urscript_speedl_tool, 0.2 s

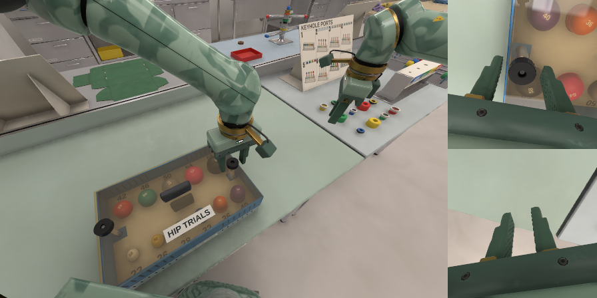R 321 294 376, 1 100 0, 46 0 89, 24. L 23 347 247, 0 100 0, -90 0 -43, 50. Base. Camera 456, 0 76 65, 100 0 0

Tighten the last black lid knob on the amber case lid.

speedl(in_tool([0.000, 0.000, 0.000, 0.00, 0.00, 0.00]), a=5) # right
rq_move(200) # right
speedl(in_tool([-0.001, -0.001, 0.002, 0.00, 0.00, 0.07]), a=5) # left
rq_move(140) # left
set_base([0.000, 0.000, 0.00])
